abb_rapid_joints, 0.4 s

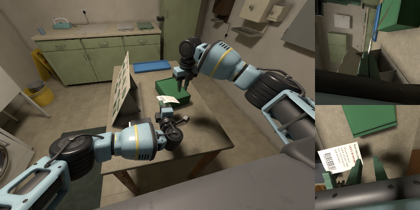R joints 99 33 -70 69 77 -100 28, 601 -266 198, -1 1 -100, 10 -99 -1, 26. L joints 83 -8 -102 78 -21 -87 7, 555 -139 162, 99 -7 -8, -7 9 -99, 0. Torso joints 465. Base. Head -14 46. Camera 154 -20 584, 67 -17 -72, -24 -97 0
T_ROB_R: MoveAbsJ [98.6,33.3,-70.1,69.5,77.4,-100.1,27.7], vmax, fine, tool0;
T_ROB_R: g_MoveTo 26.3;
T_ROB_L: MoveAbsJ [82.6,-8.4,-101.7,78.1,-20.6,-87.2,6.6], vmax, fine, tool0;
T_ROB_L: g_MoveTo 0.0;
Set_torso [464.7];
Set_base [0.0,0.0,0.0];
Set_head [-14.0,46.0];

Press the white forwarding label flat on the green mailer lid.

T_ROB_R: MoveAbsJ [98.7,33.2,-70.1,69.1,77.2,-100.0,27.4], vmax, fine, tool0;
T_ROB_L: MoveAbsJ [82.6,-8.9,-101.6,77.1,-20.5,-86.6,6.6], vmax, fine, tool0;
Set_base [0.0,-0.1,0.0];
